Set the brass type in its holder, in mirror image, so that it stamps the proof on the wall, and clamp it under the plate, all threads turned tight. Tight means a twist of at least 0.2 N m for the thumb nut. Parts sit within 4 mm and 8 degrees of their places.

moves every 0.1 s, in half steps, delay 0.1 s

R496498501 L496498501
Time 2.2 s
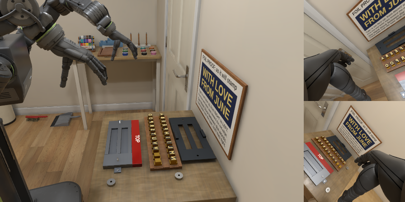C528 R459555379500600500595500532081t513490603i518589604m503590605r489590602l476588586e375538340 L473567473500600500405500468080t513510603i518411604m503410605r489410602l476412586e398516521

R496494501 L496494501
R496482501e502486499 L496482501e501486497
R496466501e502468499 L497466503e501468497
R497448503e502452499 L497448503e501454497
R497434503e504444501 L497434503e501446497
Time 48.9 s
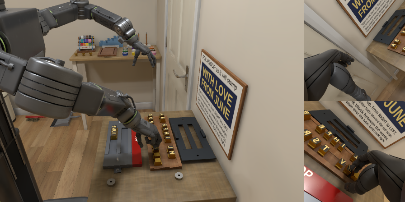C528 R501626401499600500600501508032t512517605i520561605m506562606r492533555l482533550e456541339 L492587509500600500401500516080t513510603i518411604m503410605r489410602l476412586e408525555

hold
hold
hold
R498498498
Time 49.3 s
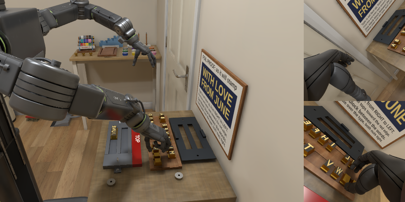C528 R507626397500600500600500509032t512517605i520561605m506562606r492533555l482533550e455541337 L492587509500600500401500516080t513510603i518411604m503410605r489410602l476412586e408525555

hold
R498502498t500503500i499497500m500496500
R498522500500498500500t500505500i499495500m500494500
R498540500t500505500i500495500m500494500
R498540500t500505500i500495500m500494500
R498528500t500505500i500495500m500494500
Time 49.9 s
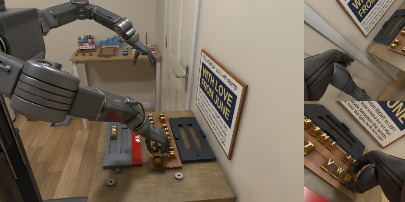C528 R507627397500600500600500509025t513520605i520558605m506558606r492533555l482533550e456543338 L492587509500600500401500516080t513510603i518411604m503410605r489410602l476412586e408525555

R498514500t500504500i500495500m500494499
Rt500499500m500499499
Rt501508498i499497499m499496498r500500499
Rt502517495i499494498m499493497r500500498l500500498
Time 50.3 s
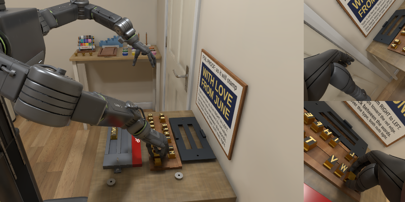C528 R507632397500600500600500510018t512523605i520553606m506553606r492533555l482533550e456545339 L492587509500600500401500516080t513510603i518411604m503410605r489410602l476412586e408525555

Rt502523492i499491497m499490496r500500497
Ri499491497l501500498
Ri498490496m500488495r500500498l501501498
R498500498r500500498
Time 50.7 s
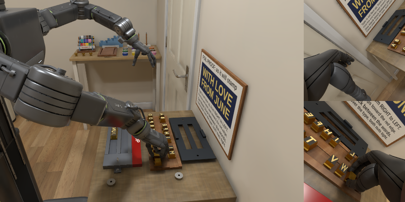C528 R507632397500600500600500510015t512525604i520552605m505553605r492533553l482533548e456545339 L492587509500600500401500516080t513510603i518411604m503410605r489410602l476412586e408525555

R498494498m499488495r500500498l500500498
R498486500e504486504
R498470500t503521492r500500498l500500498
R496458502
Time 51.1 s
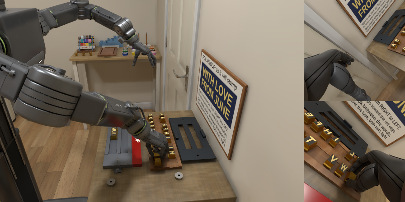C528 R507632397500600500600500509015t512525604i519552605m505552605r492533551l482534546e456545339 L492587509500600500401500516080t513510603i518411604m503410605r489410602l476412586e408525555

R476454512
R452458526m500490496r500501498l500501498
R420472544
R396484558e508508514
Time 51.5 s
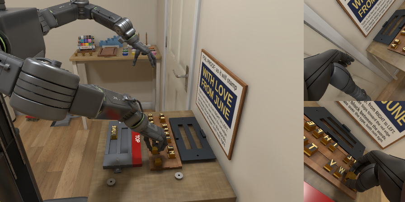C528 R505625399500600500600500510015t513525604i519553605m505552605r492534549l482534544e455541337 L492587509500600500401500516080t513510603i518411604m503410605r489410602l476412586e408525555

R380492568e516514528
R372496572t501521493r499501499e522522542
R370498574e526530552
R372500572e528536564
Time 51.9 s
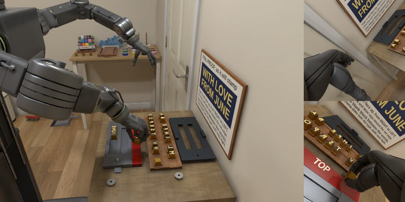C528 R487623409500600500600500509015t513525604i519553605m505552605r492534547l482535543e457543340 L492587509500600500401500516080t513510603i518411604m503410605r489410602l476412586e408525555

R386510564e528536568
R408518552e532514584
R440518532e526498568
R468512516e518490544
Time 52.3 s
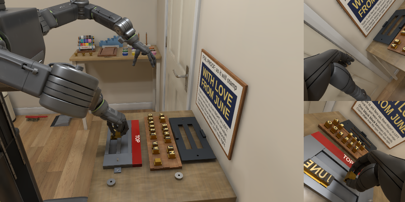C528 R469625420500600500600500509015t512525605i519553605m505552605r491535547l482535543e462548351 L492587509500600500401500516080t513510603i518411604m503410605r489410602l476412586e408525555

hold
hold
hold
hold
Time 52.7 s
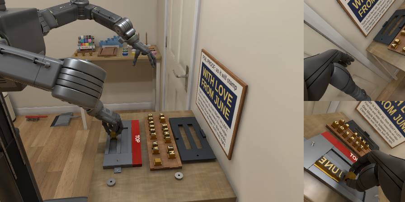C528 R465626422500600500600500509015t512525605i519553605m505552605r491535547l482535543e464547357 L492587510500600500401500516080t513510603i518411604m503410605r489410602l476412586e408526555

R498510498502500502500
R498520500
R498528500
R498530500
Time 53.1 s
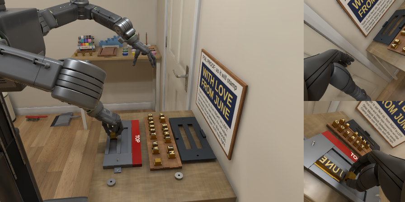C528 R465628422499600500600500510015t512525605i519553605m505552605r491535547l482535543e464548357 L492587509500600500401500516080t513510603i518411604m503410605r489410602l476412586e408526555

R498526498
R498522498
R498514500
R496506502
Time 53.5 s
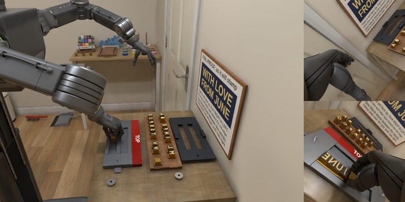C528 R465632422499600500600501509015t512525605i519553605m505552605r491535547l482535543e463551357 L492587509500600500401500516080t513510603i518411604m503410605r489410602l476412586e408526555

hold
hold
R498500500
hold
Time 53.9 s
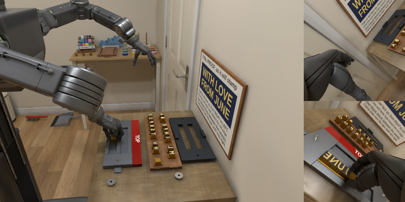C528 R465633423499600500600501509015t512525604i519553605m505552605r491535547l482535543e463552358 L492587509500600500401500516080t513510603i518411604m503410605r489410602l476412586e408526555

hold
Rt501511497i500495499m500494498r500501500
Rt501500500i500500501m500499500r500500499
Rt500499500i500501500m500501500r500499500
Rt500499500i500502500m500502500r500499500
Rt500499500i500503500m500502500
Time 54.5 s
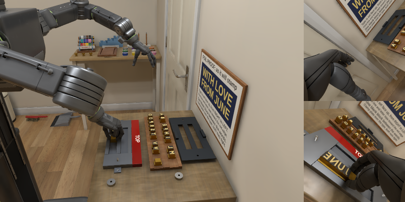C528 R465633423499600500600501509017t512523605i519553606m506553606r491535547l482535543e463552358 L492587509500600500401500516080t513510603i518411604m503410605r489410602l476412586e408526555

Rt500498500i500503500m500503500r500501500
Rt500492500i500509500m500509500r500500503l500500502
Rt501491499i500510499m500510499r500499503l500499502
Ri500510499m500510499r500499506l500498505
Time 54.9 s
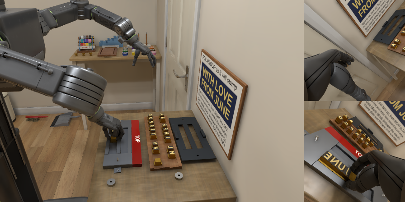C528 R465633423499600500600501509023t511521605i519557605m505556605r492535547l482535543e463552358 L492587509500600500401500516080t513510603i518411604m503410605r489410602l476412586e408526555

Rt501498500i501505500l500499503
R498496498t500501500i501499500m500501500r500500503
R498490498i500496501m500497501r500500502l500500501e502490504
R498482498t500502500i500496500r500500502l500500501e502486502
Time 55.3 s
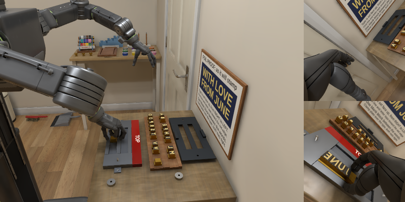C528 R465633423499600500600501509038t512515604i520566605m505566604r492534553l482533547e463552358 L492587509500600500401500516080t513510603i518411604m503410605r489410602l476412586e408526555

R498472498e502480498
R510464494i500499500l501500501e502468488
R534462484m500499500r500500501l501500502
R564468470
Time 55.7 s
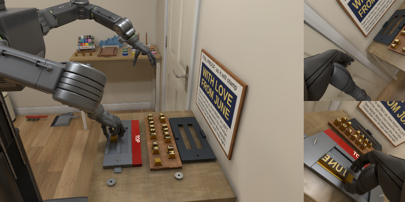C528 R465629423499600500600501509033t512517604i520562605m505562605r492534555l482533548e464549357 L492587510500600500401500516080t513510603i518411604m503410605r489410602l476412586e408525555

R596480456e486458450
R618488446e482462446
R630494440500502498500e478482446
R634496436
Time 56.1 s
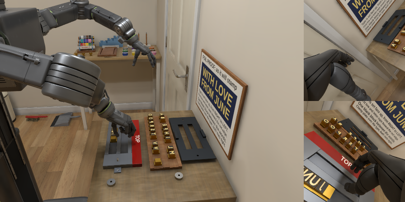C528 R478626417499600500600501509032t512517604i520562605m505562605r492533556l482533550e462542350 L492587509500600500401500516080t513510603i518411604m503410605r489410602l476412586e408525555

R634498436
R634498436
R634496438
R624498442e500504500
